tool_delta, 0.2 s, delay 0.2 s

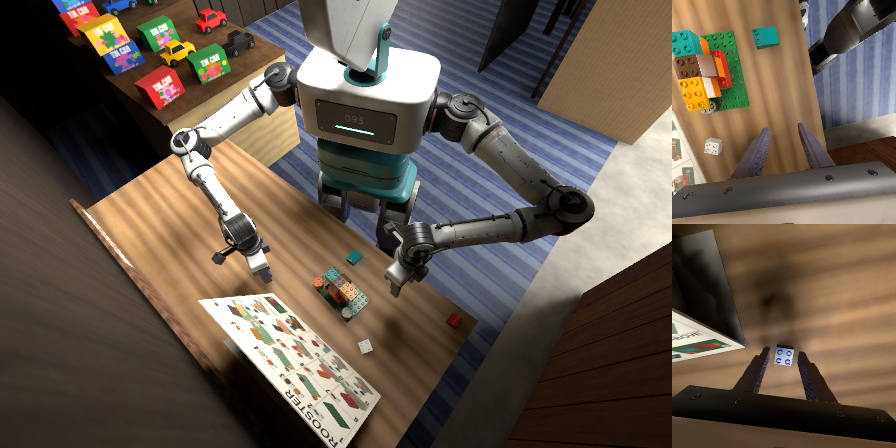R -266 915 416, 0 100 0, -47 0 88, 51. L 150 855 339, 0 100 0, 74 0 67, 52. Base. Camera 938, -4 84 54, 100 4 0

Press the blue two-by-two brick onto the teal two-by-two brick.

R500500505500500500460 L500500500 B500500500
